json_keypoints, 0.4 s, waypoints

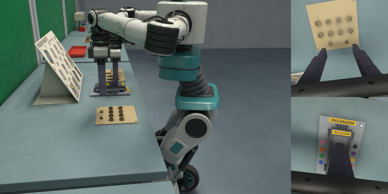R 340 91 853, 1 1 -100, -33 94 0, 0. L 300 373 918, 0 0 -100, -33 94 0, 64. Base. Camera -32 1239 1252, 18 -91 -37, -98 -19 2
{"right": {"points": [338.8, 90.5, 972.6, 343.6, 81.8, 852.6, 336.9, 100.7, 852.6]}, "left": {"points": [300.1, 373.5, 1038.0, 286.1, 412.8, 918.0, 313.9, 334.1, 918.0]}, "base": [0.0, 0.0, 0.000]}

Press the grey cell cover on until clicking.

{"right": {"points": [340.2, 88.4, 987.3, 344.2, 79.1, 867.3, 337.6, 98.1, 867.3]}, "left": {"points": [301.6, 374.2, 1038.0, 287.3, 413.4, 918.0, 315.1, 334.7, 918.0]}, "base": [0.0, 0.1, 0.000]}
